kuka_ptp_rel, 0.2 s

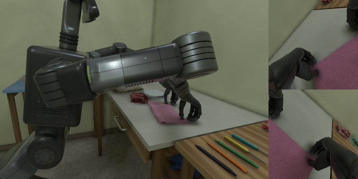R joints 116 20 -115 95 70 -61 82, 578 -47 820, -9 -1 -100, 100 1 -9, 24, tips 15 27 124, 21 66 126, 4 67 125, -12 67 121, -28 69 109. L joints 118 37 -119 95 76 -49 56, 602 159 820, -8 2 -100, -98 18 9, 24, tips 15 -27 125, 21 -66 125, 4 -67 125, -12 -67 122, -28 -69 109. Torso joints 174. Base. Camera 136 -632 1139, 27 93 -26, 96 -27 4

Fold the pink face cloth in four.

R: PTP_REL {A1 -0.08, A2 -0.02, A3 -0.01, A4 0.16, A5 -0.16, A6 -0.05, A7 0.22}
R: GRIP(25.0)
L: PTP_REL {A1 -0.26, A2 -0.08, A3 -0.03, A4 -0.10, A5 -0.24, A6 0.15, A7 0.14}
